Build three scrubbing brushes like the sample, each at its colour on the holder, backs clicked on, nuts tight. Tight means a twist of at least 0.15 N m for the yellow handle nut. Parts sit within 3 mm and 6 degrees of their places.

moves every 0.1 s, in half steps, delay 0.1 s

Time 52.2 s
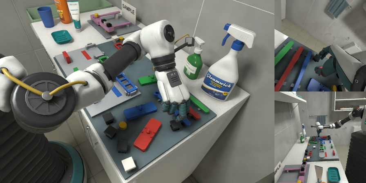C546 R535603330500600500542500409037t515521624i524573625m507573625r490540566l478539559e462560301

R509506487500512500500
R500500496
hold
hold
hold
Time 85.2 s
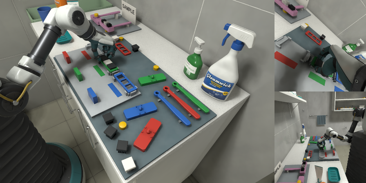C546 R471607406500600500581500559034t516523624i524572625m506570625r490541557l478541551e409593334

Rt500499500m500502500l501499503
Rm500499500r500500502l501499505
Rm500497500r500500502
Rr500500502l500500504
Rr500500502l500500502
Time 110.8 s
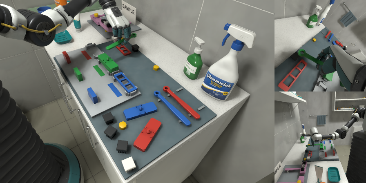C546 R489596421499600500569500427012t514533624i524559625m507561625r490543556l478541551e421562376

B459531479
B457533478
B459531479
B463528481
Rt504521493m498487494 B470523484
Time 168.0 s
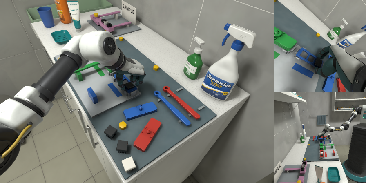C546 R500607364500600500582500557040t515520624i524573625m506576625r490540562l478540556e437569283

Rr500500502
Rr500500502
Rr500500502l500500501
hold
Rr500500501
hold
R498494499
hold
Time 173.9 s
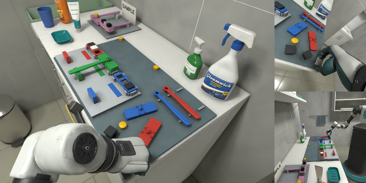C546 R501611294500600500592500540023t515529624i523567625m506567625r490540563l479539557e452582210

Rr500500497l500500498
Rt503531488r500500497l500500498
hold
Ri498484495r500501498l500501498
R499494502
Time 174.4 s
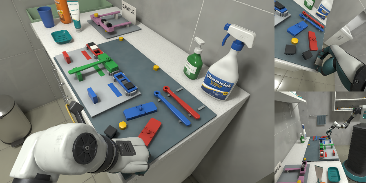C546 R501611294500600500592500540023t515528624i524566625m507566625r490540559l479539554e452582210

R499484502
R497470505r500501499l500501499
R495448524503498499500
R492434547
R491440582505496498500r499501499l500501499
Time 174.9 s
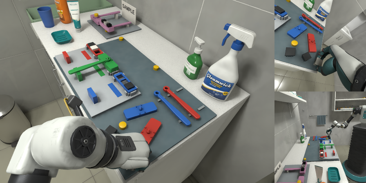C546 R501605295500600501591500541023t514528624i524566625m507566625r490541557l478541552e454581212

R488460610506492496500
R485480626508490497500
R484492632508492497500t504531488r500502499
R486498633509492495500
R486498633511490496500
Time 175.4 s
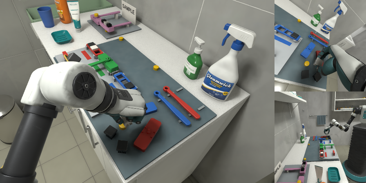C546 R499597323501600506589496546023t514528624i524566625m507566625r490542556l478542551e442587246

R485498631511490496500
R487496627511492496500
R486496620511494496500
R488498606510494498500
R491506578508494497500
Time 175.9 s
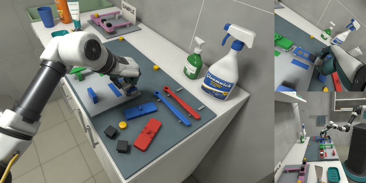C546 R496596357503599514585490552023t515528624i524566625m507566625r490543556l478542551e433578273

R495512547
R497510519
R500502504
hold
hold
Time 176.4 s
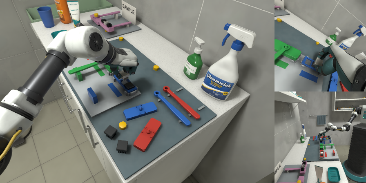C546 R495598370504598518583487554023t515528624i524566625m507566625r490543556l478542551e432573281

hold
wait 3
R495496496t505531487
hold
R497496496
hold
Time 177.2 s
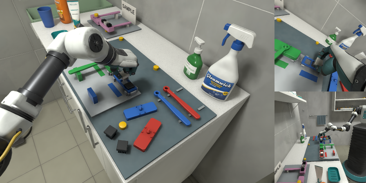C546 R495599369504598518583487554023t515528624i524566625m507566625r490543556l478542551e432573280

hold
hold
R498504499500498500500
R497510501502496501500
R497514501
R497510501
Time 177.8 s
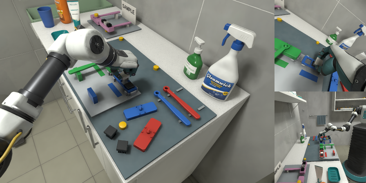C546 R495600369503598518583487555023t516529624i524567625m507566625r490543556l478542551e432573280

R497506496
R496502494
R497502496496500498500
R497504501493500501500
R496506507486500502500
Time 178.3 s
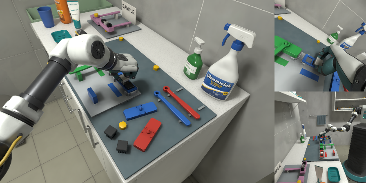C546 R495603369503598518582487555023t516529624i524567625m507566625r490543556l478542551e432574279

R498510508480500504500
R498510508480500504500
R499508506483500503500
R498504504488500501500
R498500499
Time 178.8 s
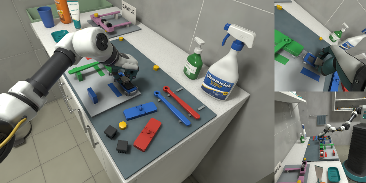C546 R495606370500600503582498557023t516529624i524567625m507566625r490543556l478542551e434567286

R496500498497500501500
Rt503530488
hold
hold
Rt501516495i499491497m499492497
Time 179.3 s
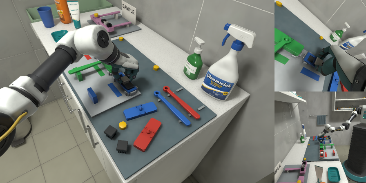C546 R495606370500600500582500557023t516529624i524567625m507566625r490543556l478542551e434565288

Rt500501500i500500501m500500501
Rt500498500i500502500m500502500
Rt500497500i500505500m500505500
Rt500494499i500507499m500507500r500499502l500499501
Rt500493500m500508501r500496504l500500503
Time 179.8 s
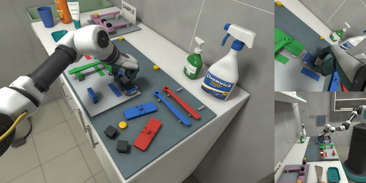C546 R495606370500600500582500557029t516525624i524570625m506568624r490543556l478542551e434565288

Rt500496500i499502500m500508501r500499505l500499503
Rm500501500r500497505l501498506
R498494499m500498500r500500506
Rt500501500i500499500l500500503
Rl500500502
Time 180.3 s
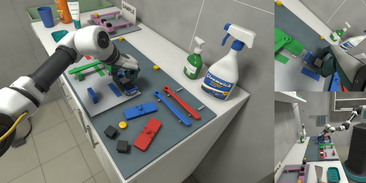C546 R495607370499600500582501557038t515520624i524573625m506574625r490540564l478539558e434565287

Rr500500502
hold
R498494499
R497482496l501500501
R497470492501498498500
R497464474501490498500
R499466448500482500500
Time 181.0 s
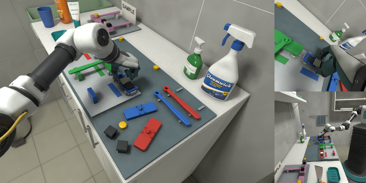C546 R495604370500600500582500557037t515521624i524573625m506573625r490540566l479539560e434565287

R502478419499470502500
R503490399500462500500
R503496381500456500500
R503498368500450500500
R503496368499450502500
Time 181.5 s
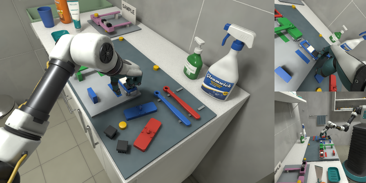C546 R496600349500600501564499577037t515521624i524573625m506573625r490540566l479539560e440580267

R501496371499450502500
R499498384499454502500
R498502399499460502500
R499504411499466502500
R500510428499474502500
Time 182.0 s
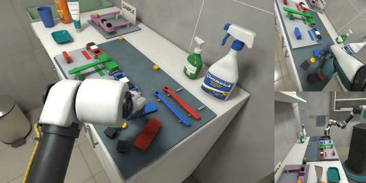C546 R496600318501600500527500596037t515521624i524573625m506573625r490540566l479539560e462577224

R499518448501480503500
R499516470501488503500
hold
hold
hold
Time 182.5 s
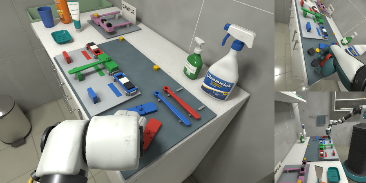C546 R496604306499600500512500599037t515521624i524573625m506573625r490540566l479539560e474561204

hold
hold
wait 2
R499500502
hold
hold
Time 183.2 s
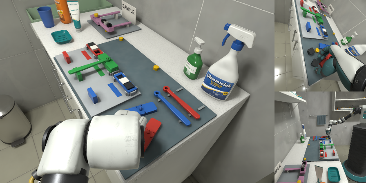C546 R496604306499600500512500599037t515521624i524573625m506573625r490540566l479539560e474561204

R499498502
hold
hold
R496502503499500497500
R496510505
R494520504
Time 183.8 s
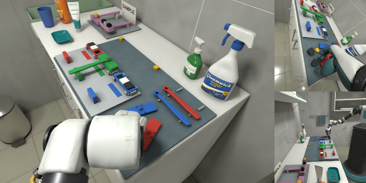C546 R496605306500600500512500599037t515521624i524573625m506573625r490540566l479539560e473562205

R496526503
R496524503
R499516502
R499506502
R497500501
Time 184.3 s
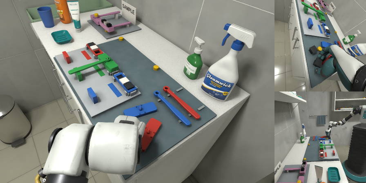C546 R496610306500600500512500599037t515521624i524573625m506573625r490540566l479539560e468568207

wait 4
R497496501
hold
hold
hold
Rt500511500i500489500m500488500
hold
Rt500510500i500490500m500493500
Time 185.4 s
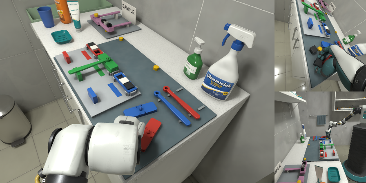C546 R496610306500600500512500599028t515525624i524568625m506568626r490540566l479539560e468568207

Rt500508498i499498499m500498498r500500499l500500499
R497498501t502521493i498493497m499492495r500500497l500500497
Rt503532487i497487495m499486493
Ri498485494m499485493r500500497
Rt503531487i498482494m499483493r500500497l501500498
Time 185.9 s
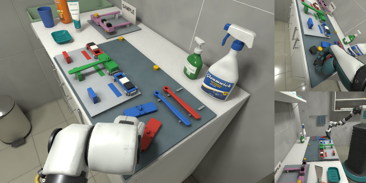C546 R496611306500600500512500599023t516529624i523567625m506567625r490540564l479540557e468568207

Rl501501498
Rr500500497l501501498
Rr500500497l500500498
hold
Rr500501497l500500498
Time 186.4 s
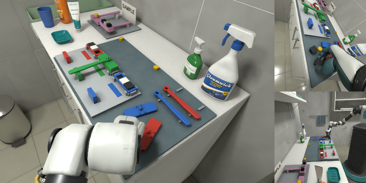C546 R496610307500600500512500599023t516529624i523567625m505566625r490540560l479540554e468568207

R497496501
R497486501
R497472505r499501499l500501498
R497450521497506501500
R498436541497514501500
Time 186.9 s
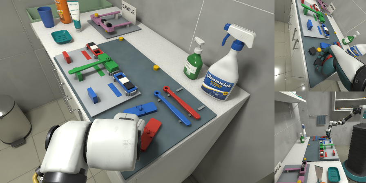C546 R496607307500600500512500599023t516529624i523567625m505566625r490541557l479541552e469567207

R496442567498524504500t502531487r500501499
R494458589497530505500
R492476607496534507500
R488488624496540509500
R487496630496542509500
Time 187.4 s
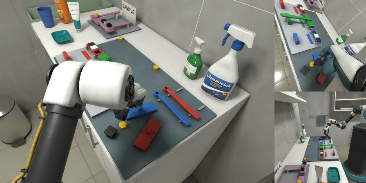C546 R495596328495600498536503593023t515528624i523566625m505566625r490542556l478541551e459579237

R488498632496544507500
R489498626496542507500
R488498624498542508500
R490496611499540506500
R491498600500536504500
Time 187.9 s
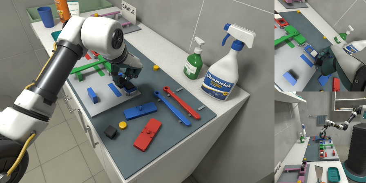C546 R493596361485599499567511573023t515528624i523566625m505566625r490542556l478541551e442571277

R493502581501530503500
R496510558502520501500
R498512532502512501500
hold
R497500501
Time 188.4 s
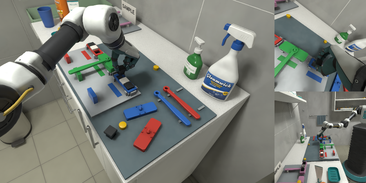C546 R492598377482598502579513559023t515528624i523566625m505566625r490542556l478541551e438555293

hold
hold
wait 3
R497496496
hold
hold
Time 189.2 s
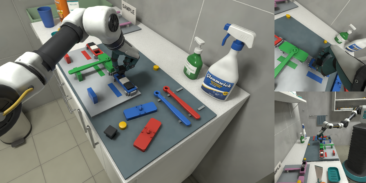C546 R492598377482598503580513559023t515528624i523566625m505566625r490542556l478541551e438555293

hold
R497504496500502500500
R496510494
R495514496501502498500
R496510498
R498506499
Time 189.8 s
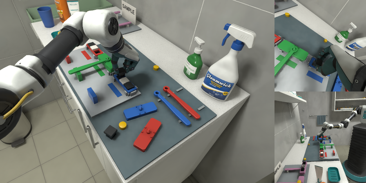C546 R492601377482598503580513558023t515528624i523566625m505566625r490542556l478541551e438556293

R502502496
R501502498499500497500
R494504499499500493500
R489508499498500486500
R487512498496500480500
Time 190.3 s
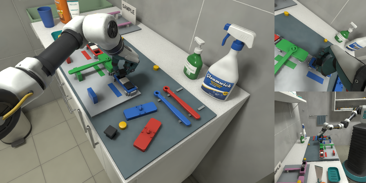C546 R492603377485599503581511558023t515528624i523566625m505566625r490542556l478541551e437557293

R489512499496500480500
R489508499497500483500
R492506498497500487500
R496502498499500493500
hold
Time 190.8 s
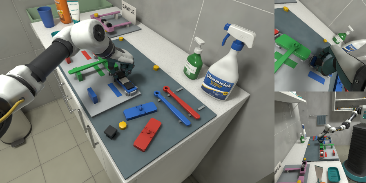C546 R490606377499600500581501558023t515528624i523566625m505566625r490542556l478541551e432560292

hold
Rt501524492i499487496m500488496r500501500
Rt500508498i500495499m500496499
R496496498t500499500i500501500m500501500r500499500
Rt500497500i500503500m500503500r500499500
